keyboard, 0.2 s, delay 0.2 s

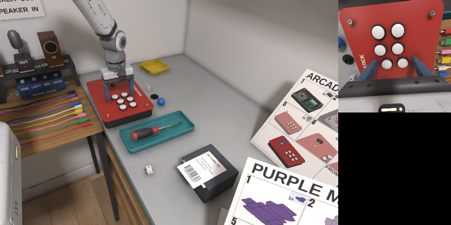R -170 494 698, 1 100 1, -88 1 -48, 86. Base. Camera 554, 4 63 77, 100 -6 0

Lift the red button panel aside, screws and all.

> r1 x40
